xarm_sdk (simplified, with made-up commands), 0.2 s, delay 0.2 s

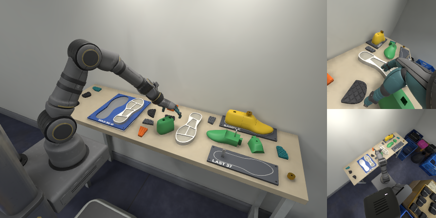R 501 -253 73, 37 0 -93, -1 -100 0, 81, tips 13 -9 104, 17 86 105, 3 88 105. Base. Camera -259 -559 662, 75 35 -57, 43 -90 1
arm.set_servo_cartesian([500.6, -252.6, 72.8, -179.8, -21.5, -0.5])
arm.set_gripper_position(850)
arm.move_thumb(13.1, -9.4, 103.6)
arm.move_index(17.4, 86.0, 105.3)
arm.move_middle(3.2, 87.7, 105.4)
base.move(0.0, 0.0, 0.0)

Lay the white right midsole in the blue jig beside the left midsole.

arm.set_servo_cartesian([506.6, -352.8, 58.1, -180.2, -30.2, -0.4])
arm.move_thumb(12.7, -8.8, 103.7)
arm.move_index(17.4, 87.6, 104.6)
arm.move_middle(3.2, 88.0, 105.4)
base.move(0.1, 0.1, 0.0)
